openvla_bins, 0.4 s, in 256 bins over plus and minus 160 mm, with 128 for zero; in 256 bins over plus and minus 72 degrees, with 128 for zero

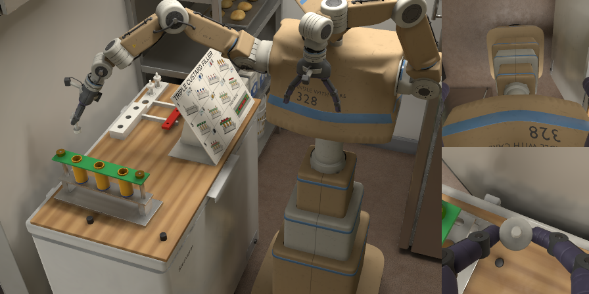R -488 -99 1990, -50 66 56, 4 -63 78, 25, tips 0 -21 146, 0 21 146. L 255 -122 1660, 5 78 63, -93 -19 31, 126, tips 0 75 146, 0 -74 147. Base. Camera 1390, -5 -78 -63

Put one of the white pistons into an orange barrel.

121 154 60 127 107 112 21 128 128 128 128 128 128 128 128 128 128 128 128 255 128 128 128 128 128 128 128 128 128
